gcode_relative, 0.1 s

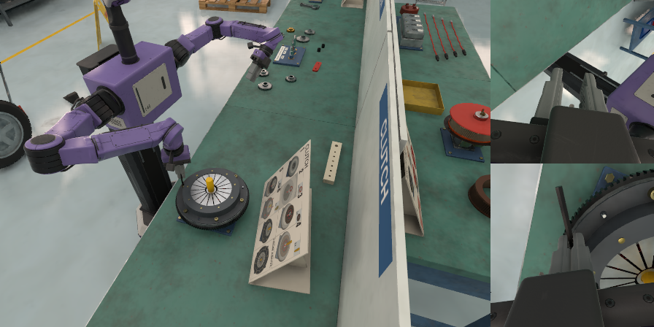R 382 -221 120, -1 0 -100, 78 62 -1, 5. L 397 362 220, -24 -66 -71, -25 -67 70, 24. Base. Camera 936 -745 927, -32 61 -73, 90 44 -2

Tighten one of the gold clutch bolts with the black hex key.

T1 G91 G1 X0.0 Y0.0 Z0.0 A0.0 B0.0 C0.0 S0.0
